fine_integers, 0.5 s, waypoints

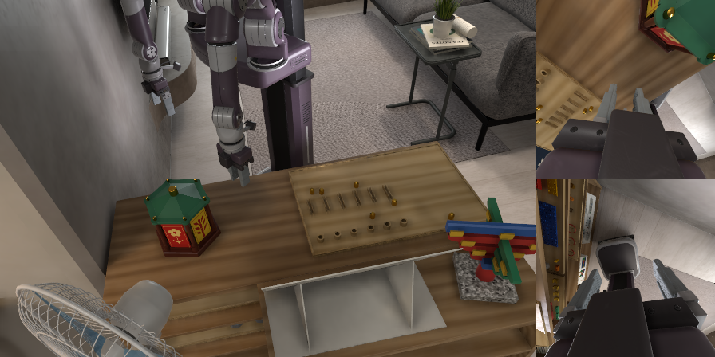R 329 -117 170, 0 0 -100, 0 -100 0, 94. L 351 383 166, 0 -1 -100, 13 -99 1, 32. Base. Camera 769 1152 996, -40 -60 -70, -77 63 -10
32894,-11723,17003,31370,12,25,9400,35103,38291,16581,31274,2076,-31,3182,0,0,0

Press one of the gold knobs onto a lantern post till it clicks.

32916,-11729,16984,31359,8,19,9400,18439,45031,8001,31222,-3213,3,3182,-2,-4,1
